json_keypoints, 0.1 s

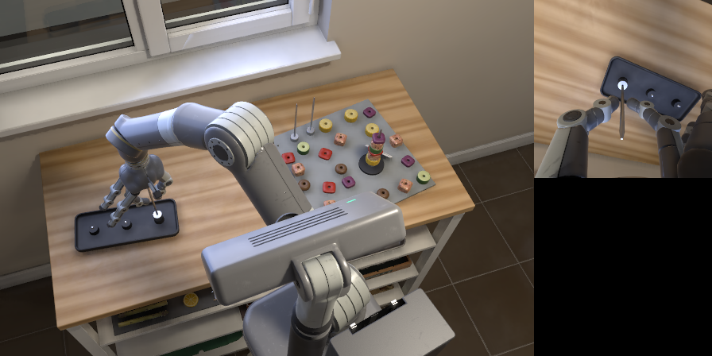R 601 224 980, 0 0 -100, -3 100 0, 12, tips 0 -19 175, 30 124 157, 0 16 178, -30 123 158. Base. Camera -228 314 2266, 48 -26 -84, -48 -88 0
{"arm": {"points": [601.2, 224.6, 1100.0, 601.8, 208.5, 980.0, 600.8, 240.3, 980.0], "thumb": [0.0, -18.7, 175.5], "index": [30.3, 124.5, 156.9], "middle": [0.0, 16.5, 177.8], "ring": [-30.3, 123.3, 158.3]}, "base": [0.0, 0.0, 0.000]}

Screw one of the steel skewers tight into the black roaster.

{"arm": {"points": [601.2, 224.3, 1099.8, 608.9, 210.2, 979.8, 593.9, 238.2, 979.8], "thumb": [0.0, -18.2, 175.4], "index": [30.3, 124.5, 156.8], "middle": [0.0, 15.9, 177.7], "ring": [-30.3, 125.0, 156.1]}}
